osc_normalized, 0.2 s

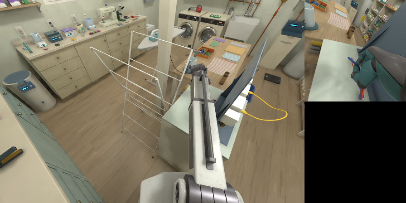R 735 -198 1070, 13 5 -99, 34 -94 0, 0, tips 17 42 102, 20 55 103, 7 33 70, -8 28 64, -16 31 56. Base. Head 0 49. Camera 32 171 1682, 66 0 -75, 0 -100 0

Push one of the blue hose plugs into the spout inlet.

[0.059, -0.070, 0.168, -0.012, 0.024, 0.031, 1.00, 0.000, 0.000, 0.000, 0.000, 0.000, 0.000, 0.000, 0.000, 0.000, 0.000, 0.000, 0.000, 0.000, 0.000, 0.000, 0.000, 0.000, 0.000, 0.000, 0.000]
